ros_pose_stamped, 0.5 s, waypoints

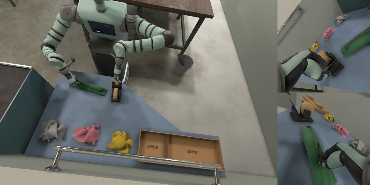R 542 -105 32, -20 18 -96, 86 50 -9, 0, tips 11 38 103, 18 42 105, 3 42 104. L 491 176 116, 4 0 -100, -100 -5 -4, 15, tips 13 -27 104, 18 -53 105, 3 -54 105. Base. Camera 961 297 875, -44 5 -90, -12 99 11
right_pose: {position: {x: 0.5424, y: -0.1054, z: 0.0324}, orientation: {x: -0.501, y: -0.855, z: -0.025, w: 0.134}}
right_gripper: {position: 0.0000}
right_thumb: {thumb_x: 0.0115, thumb_y: 0.0384, thumb_z: 0.1032}
right_index: {index_x: 0.0180, index_y: 0.0425, index_z: 0.1050}
right_middle: {middle_x: 0.0033, middle_y: 0.0422, middle_z: 0.1037}
left_pose: {position: {x: 0.4915, y: 0.1755, z: 0.1159}, orientation: {x: -0.724, y: 0.689, z: -0.017, w: 0.014}}
left_gripper: {position: 0.0145}
left_thumb: {thumb_x: 0.0131, thumb_y: -0.0266, thumb_z: 0.1039}
left_index: {index_x: 0.0177, index_y: -0.0532, index_z: 0.1049}
left_middle: {middle_x: 0.0034, middle_y: -0.0542, middle_z: 0.1050}
base: {forward: 0.0000, left: 0.0000, turn_left: 0.000}

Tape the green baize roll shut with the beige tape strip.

right_pose: {position: {x: 0.5422, y: -0.1053, z: 0.0312}, orientation: {x: -0.501, y: -0.855, z: -0.025, w: 0.134}}
right_gripper: {position: 0.0002}
right_thumb: {thumb_x: 0.0139, thumb_y: 0.0475, thumb_z: 0.0996}
right_index: {index_x: 0.0169, index_y: 0.0347, index_z: 0.1016}
right_middle: {middle_x: 0.0035, middle_y: 0.0400, middle_z: 0.1027}
left_pose: {position: {x: 0.4925, y: 0.1757, z: 0.1153}, orientation: {x: -0.724, y: 0.689, z: -0.017, w: 0.014}}
left_gripper: {position: 0.0109}
left_thumb: {thumb_x: 0.0130, thumb_y: -0.0280, thumb_z: 0.1042}
left_index: {index_x: 0.0178, index_y: -0.0505, index_z: 0.1050}
left_middle: {middle_x: 0.0034, middle_y: -0.0502, middle_z: 0.1050}
